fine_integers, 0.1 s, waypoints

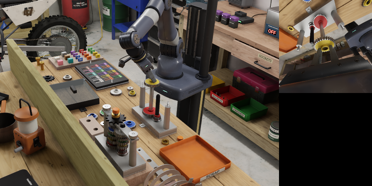R 438 247 224, -47 18 -87, -36 -93 0, 26. Base. Camera 1458 1287 959, -59 -65 -49, -75 66 3
43781,24711,22404,-28941,5434,7780,2649,0,0,0

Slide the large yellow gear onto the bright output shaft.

43811,24676,19943,-28935,5500,7845,0,-7,23,0
